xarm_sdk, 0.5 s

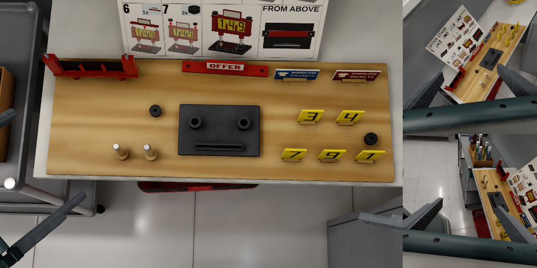R 383 -254 336, 23 74 -63, 95 -30 -1, 128. L 524 165 401, 60 -46 -65, -74 -62 -25, 128. Base. Camera 397 -61 1040, 24 2 -97, -1 -100 -3
right.set_servo_cartesian([382.7, -253.8, 336.0, -179.5, -51.1, 72.1])
right.set_gripper_position(850)
left.set_servo_cartesian([523.9, 165.0, 401.2, -158.9, -45.6, -65.4])
left.set_gripper_position(850)
base.move(0.0, 0.0, 0.0)

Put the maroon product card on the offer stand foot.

right.set_servo_cartesian([395.1, -240.8, 332.8, -179.8, -49.6, 78.5])
left.set_servo_cartesian([523.4, 164.7, 401.0, -158.9, -45.6, -65.4])
